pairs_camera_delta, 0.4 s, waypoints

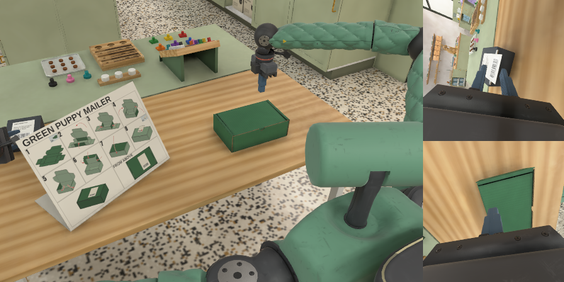R 190 -199 1446, 0 78 62, 42 56 -71, 0. L -666 -11 1304, 8 -26 96, 12 96 25, 30. Base. Camera 910, 0 -78 -62

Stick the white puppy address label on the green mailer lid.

R: position x=+1 y=+0 z=+0 rotation rx=+0.0 ry=+0.0 rz=+0.1 grip=+1 | L: position x=-4 y=-7 z=+29 rotation rx=-0.5 ry=-0.3 rz=+0.3 grip=-2 | base forward=+0 left=+0 turn_left=+0.0
